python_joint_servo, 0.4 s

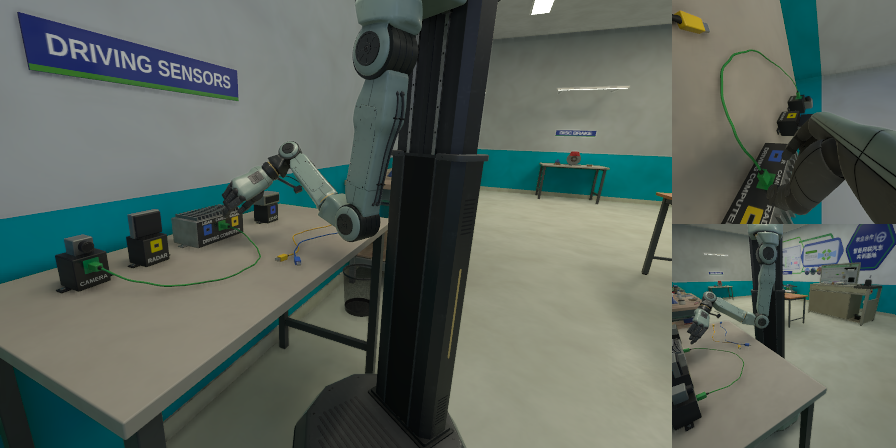R joints 79 3 121 49 -95 -106, 326 -413 104, 34 -57 -74, 86 50 1, 27, tips 20 24 148, 20 88 150, 8 52 90, -13 48 79. Torso joints 637. Base. Camera 601 628 351, -52 -81 -26, -85 53 3
arm.servo_j([1.381, 0.051, 2.114, 0.852, -1.650, -1.852])
arm.gripper.move(0.027)
arm.move_thumb(0.020, 0.024, 0.148)
arm.move_index(0.020, 0.088, 0.150)
arm.move_middle(0.008, 0.052, 0.090)
arm.move_ring(-0.013, 0.048, 0.079)
torso.move(0.637)
base.move(0.000, 0.000, 0.000)

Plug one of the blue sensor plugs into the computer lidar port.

arm.servo_j([1.390, 0.047, 2.144, 0.859, -1.674, -1.836])
arm.move_thumb(0.019, 0.025, 0.148)
arm.move_index(0.020, 0.089, 0.150)
arm.move_ring(-0.013, 0.048, 0.080)
base.move(0.000, 0.000, -0.001)
